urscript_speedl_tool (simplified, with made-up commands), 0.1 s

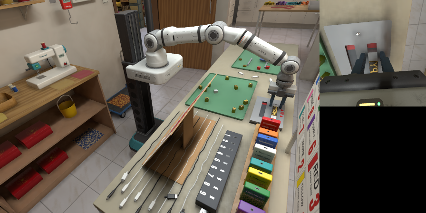R 564 607 762, 0 100 -1, 85 0 -52, 34. Base. Camera 642, -5 59 80, 100 9 0

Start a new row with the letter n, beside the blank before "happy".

speedl(in_tool([-0.007, -0.068, -0.076, 0.01, 0.01, -0.35]), a=5)
rq_move(176)
set_base([0.000, 0.000, 0.00])
